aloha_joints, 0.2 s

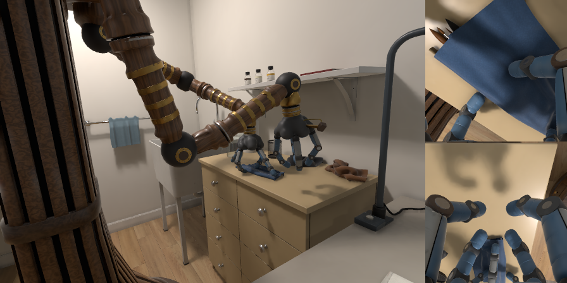R joints -34 15 44 110 -9 -110 -148, 635 -272 255, 17 0 -99, -69 71 -12, 48, tips 0 -34 178, 34 0 179, 0 34 178, -34 0 179. L joints 20 70 -113 83 71 -66 -107, 647 10 155, 0 0 -100, 100 3 0, 56, tips 0 37 169, 146 0 157, 0 -39 170, -146 0 158. Torso joints 463. Base. Camera 0 -781 494, 48 86 -18, 86 -50 -7
[0.353, 1.221, -1.969, 1.444, 1.240, -1.152, -1.876, 0.29, 0.000, 0.037, 0.169, 0.146, 0.000, 0.157, 0.000, -0.039, 0.170, -0.146, 0.000, 0.158, -0.601, 0.260, 0.771, 1.917, -0.161, -1.925, -2.591, 0.25, 0.000, -0.034, 0.178, 0.034, 0.000, 0.179, 0.000, 0.034, 0.178, -0.034, 0.000, 0.179, 0.463, 0.000, 0.000, 0.000]

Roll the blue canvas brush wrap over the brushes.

[0.350, 1.217, -1.969, 1.437, 1.241, -1.151, -1.879, 0.22, 0.000, 0.031, 0.166, 0.138, 0.000, 0.164, 0.000, -0.028, 0.166, -0.140, 0.000, 0.163, -0.600, 0.261, 0.771, 1.917, -0.162, -1.925, -2.591, 0.25, 0.000, -0.034, 0.178, 0.034, 0.000, 0.179, 0.000, 0.035, 0.179, -0.034, 0.001, 0.179, 0.463, 0.000, 0.000, 0.000]
